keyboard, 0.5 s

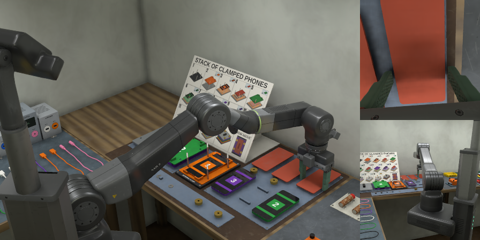R 374 1019 1415, 0 100 0, 64 0 -77, 79. Camera 1038, -3 47 88, 100 7 0

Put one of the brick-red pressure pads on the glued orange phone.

> a1 q1 x19
